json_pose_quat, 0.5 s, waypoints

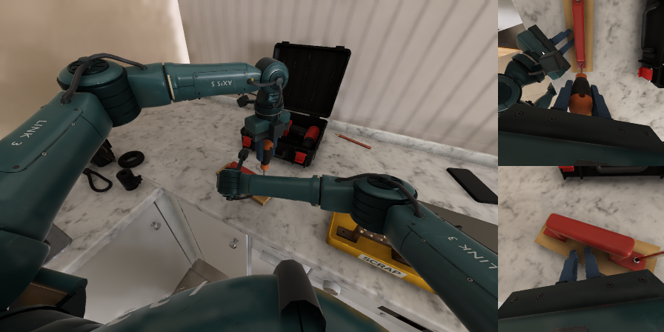R 530 137 34, 67 9 -74, 12 -99 -2, 14. L 515 49 189, -2 -2 -100, 71 -70 0, 32. Base. Head 11 43. Camera 109 16 516, 72 15 -68, 20 -98 0
{"right": {"position": [0.530, 0.137, 0.034], "rotation": [0.028, -0.931, -0.051, -0.361], "gripper": 0.014}, "left": {"position": [0.515, 0.049, 0.189], "rotation": [0.005, 0.922, 0.387, -0.011], "gripper": 0.032}, "base": [0.000, 0.000, 0.000], "head": [0.200, 0.749]}

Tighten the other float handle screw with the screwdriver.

{"right": {"position": [0.529, 0.136, 0.028], "rotation": [0.029, -0.933, -0.050, -0.355]}, "left": {"position": [0.515, 0.051, 0.186], "rotation": [-0.003, 0.978, -0.208, -0.013], "gripper": 0.000}}
